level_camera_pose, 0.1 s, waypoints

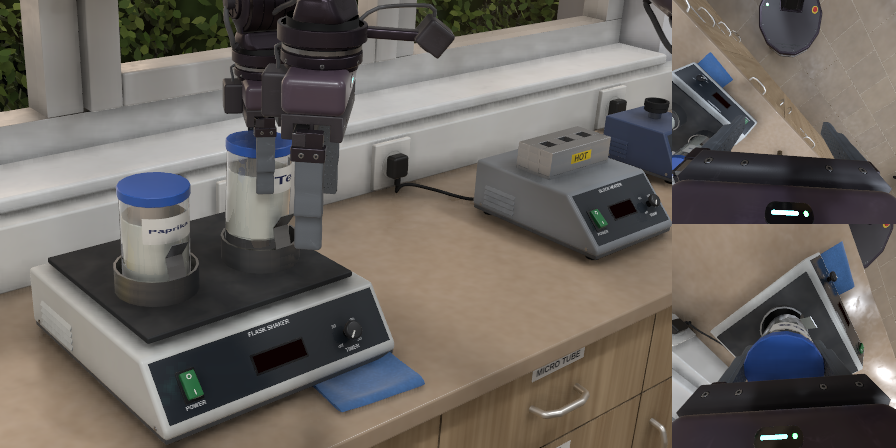R -77 441 1179, 0 100 0, 18 0 -98, 84. L -4 320 779, 0 100 0, -10 0 -99, 110. Camera 662, 1 40 92, 100 -4 0
R481610545500600500518500402084 L499580445500600500490500401110

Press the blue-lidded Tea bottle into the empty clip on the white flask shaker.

R481611545501600502510502400073
